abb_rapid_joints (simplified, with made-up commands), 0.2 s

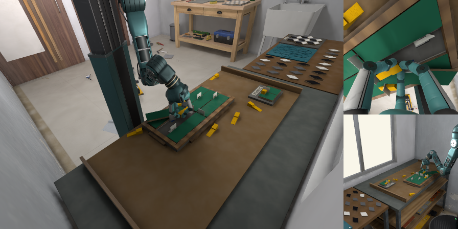R joints 55 14 117 35 -103 140, 350 -267 61, 2 2 -100, -100 -4 -2, 10, tips 0 -19 151, 4 3 151, -14 8 150. Torso joints 635. Base. Camera 521 -842 563, -26 72 -64, 96 28 -7
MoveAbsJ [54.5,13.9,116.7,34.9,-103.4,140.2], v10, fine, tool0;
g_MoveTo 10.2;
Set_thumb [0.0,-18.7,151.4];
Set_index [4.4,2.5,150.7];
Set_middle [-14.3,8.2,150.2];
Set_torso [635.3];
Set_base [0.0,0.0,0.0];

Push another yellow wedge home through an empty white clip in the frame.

MoveAbsJ [54.3,13.5,116.5,34.6,-103.0,140.2], v20, fine, tool0;
g_MoveTo 0.0;
Set_thumb [0.0,-8.8,146.7];
Set_index [-3.7,-2.5,145.6];
Set_middle [-4.2,3.2,145.5];
